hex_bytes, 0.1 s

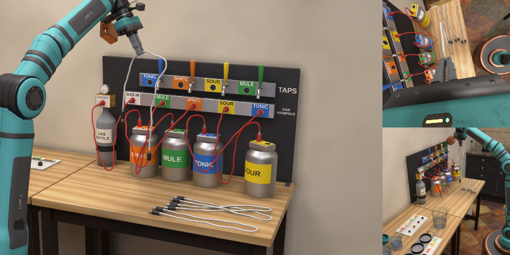R -175 175 1777, 42 90 -10, -36 7 -93, 5. Camera 1493, 1 24 97, 100 -3 0

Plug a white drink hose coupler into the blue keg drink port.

6DC8167B48107DB7DBFF2
